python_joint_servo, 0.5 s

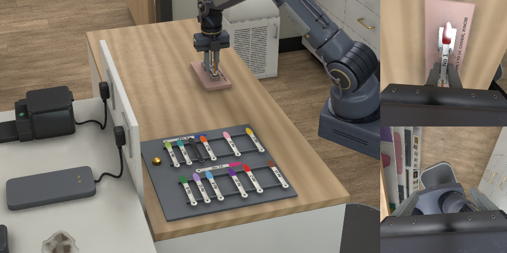R joints -30 -13 4 114 -16 90 53, 251 -170 281, 0 0 -100, -31 -95 0, 110. L joints -4 46 -3 77 -21 59 -20, 566 205 48, 0 0 -100, -54 -84 0, 18. Torso joints 495. Base. Camera -666 1672 1000, 57 -63 -53, -75 -66 -2
right.servo_j([-0.528, -0.225, 0.062, 1.988, -0.271, 1.577, 0.925])
right.gripper.move(0.110)
left.servo_j([-0.071, 0.805, -0.055, 1.345, -0.365, 1.032, -0.347])
left.gripper.move(0.018)
torso.move(0.495)
base.move(0.000, 0.000, 0.000)

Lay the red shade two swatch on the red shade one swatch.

left.servo_j([-0.097, 0.712, -0.046, 1.324, -0.353, 1.149, -0.361])
